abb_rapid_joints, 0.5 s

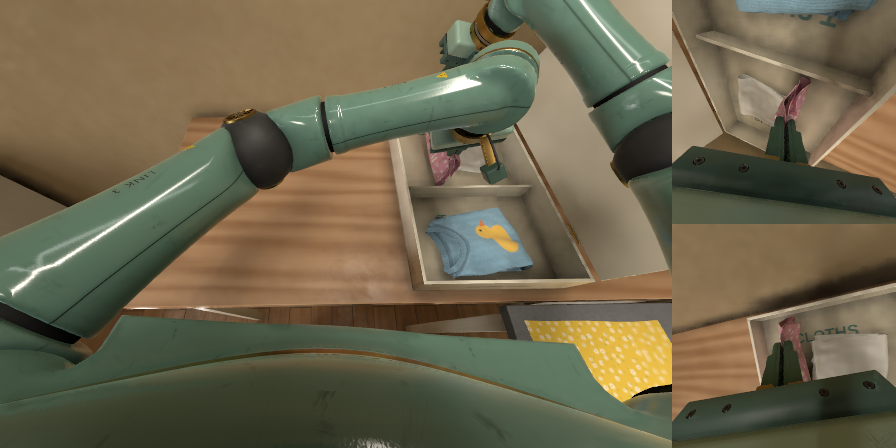R joints 88 29 -60 66 101 -99 -123, 695 -206 140, 32 23 -92, 11 -97 -20, 3. L joints 85 -19 -75 69 74 -99 116, 522 -219 117, 44 -27 -86, 0 96 -30, 3. Torso joints 247. Base. Head 3 64. Camera 168 3 460, 44 3 -90, 6 -100 0
T_ROB_R: MoveAbsJ [87.6,29.1,-60.2,65.7,100.8,-98.7,-123.3], vmax, fine, tool0;
T_ROB_R: g_MoveTo 2.7;
T_ROB_L: MoveAbsJ [84.7,-18.6,-75.3,69.0,73.7,-99.2,116.5], vmax, fine, tool0;
T_ROB_L: g_MoveTo 3.3;
Set_torso [246.6];
Set_base [0.0,0.0,0.0];
Set_head [3.3,63.6];

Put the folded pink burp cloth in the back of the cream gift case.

T_ROB_R: MoveAbsJ [83.5,28.1,-60.9,66.1,95.7,-93.8,-124.6], vmax, fine, tool0;
T_ROB_R: g_MoveTo 0.0;
T_ROB_L: MoveAbsJ [80.5,-17.2,-78.2,69.2,68.9,-94.7,115.4], vmax, fine, tool0;
T_ROB_L: g_MoveTo 0.0;
Set_base [0.0,-0.1,0.0];
